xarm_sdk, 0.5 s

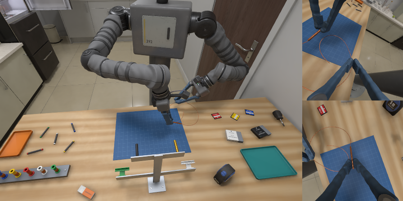R 495 133 928, -4 26 -96, 99 15 0, 5. L 338 159 915, 19 -70 -69, -85 -47 24, 0. Camera 933 140 1462, -71 -15 -69, -22 98 1
right.set_servo_cartesian([495.4, 133.2, 927.5, -179.9, -15.5, 98.8])
right.set_gripper_position(31)
left.set_servo_cartesian([338.1, 159.4, 915.5, 160.9, -43.4, -48.0])
left.set_gripper_position(0)

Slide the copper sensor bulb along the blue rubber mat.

right.set_servo_cartesian([497.2, 129.6, 927.5, -179.9, -15.5, 101.3])
right.set_gripper_position(0)
left.set_servo_cartesian([336.5, 158.7, 915.5, 160.2, -43.3, -49.0])
